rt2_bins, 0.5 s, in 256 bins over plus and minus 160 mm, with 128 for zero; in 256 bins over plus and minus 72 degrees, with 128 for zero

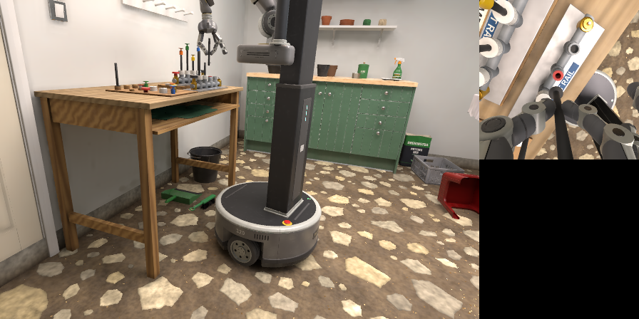R 516 -106 1060, -7 -4 -100, -76 -64 8, 6, tips 0 -16 175, 30 95 176, 0 13 178, -30 97 176. Base. Camera -606 1357 999, 48 -81 -32, -85 -52 5

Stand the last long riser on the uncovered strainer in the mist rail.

0 125 121 99 128 128 128 255 128 127 128 128 128 128 128 130 129 128 127 128 128 128 128
